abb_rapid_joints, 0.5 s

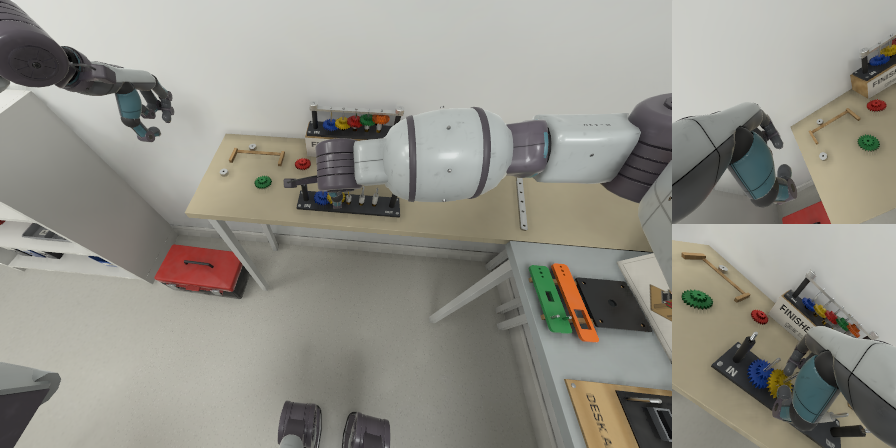R joints 109 24 -104 115 37 -82 91, 642 71 38, 2 -9 -100, 99 14 1, 9, tips 25 37 134, 26 77 136, 9 55 78. L joints 83 88 -57 118 65 -60 40, 641 488 205, 1 1 -100, -100 -7 -1, 18, tips 24 -31 133, 26 -85 136, 9 -54 93. Torso joints 436. Base. Camera 205 11 577, 53 8 -84, 15 -99 0
T_ROB_R: MoveAbsJ [108.7,24.3,-103.9,115.2,36.8,-81.8,90.9], vmax, fine, tool0;
T_ROB_R: g_MoveTo 9.2;
T_ROB_R: Set_thumb [24.6,36.6,133.6];
T_ROB_R: Set_index [26.2,77.1,135.6];
T_ROB_R: Set_middle [9.0,55.4,78.5];
T_ROB_L: MoveAbsJ [83.4,88.1,-56.9,118.3,65.3,-59.7,40.0], vmax, fine, tool0;
T_ROB_L: g_MoveTo 17.7;
T_ROB_L: Set_thumb [24.2,-31.4,133.0];
T_ROB_L: Set_index [25.7,-84.7,135.6];
T_ROB_L: Set_middle [8.7,-54.2,92.7];
Set_torso [436.3];
Set_base [0.0,0.0,0.0];

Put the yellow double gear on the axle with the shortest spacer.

T_ROB_R: MoveAbsJ [108.9,24.4,-103.8,115.3,36.9,-81.9,90.9], vmax, fine, tool0;
T_ROB_R: g_MoveTo 13.1;
T_ROB_R: Set_thumb [25.4,33.2,133.7];
T_ROB_R: Set_index [26.3,80.7,135.6];
T_ROB_R: Set_middle [9.0,55.0,79.2];
T_ROB_L: MoveAbsJ [81.6,73.6,-57.8,120.4,45.8,-75.3,65.6], vmax, fine, tool0;
T_ROB_L: g_MoveTo 17.8;
T_ROB_L: Set_thumb [24.1,-32.0,132.2];
T_ROB_L: Set_index [25.7,-84.8,135.6];
T_ROB_L: Set_middle [8.1,-54.1,92.6];
Set_base [0.1,-0.1,0.0];
